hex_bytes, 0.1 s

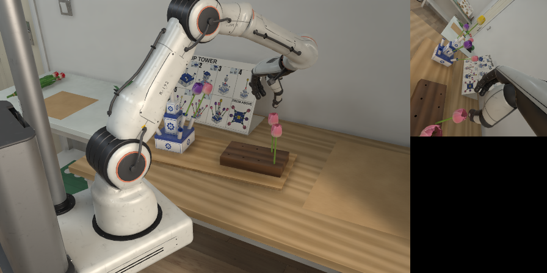R 208 590 1334, 12 94 32, -60 -18 78, 52, tips 21 30 177, 33 103 178, 9 103 178, -14 57 94, -30 56 85. Base. Camera 850, -1 49 87, 100 2 0

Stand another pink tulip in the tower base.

7FF7A88368008008009E0800800800800800800800800800800800800800800800800800800
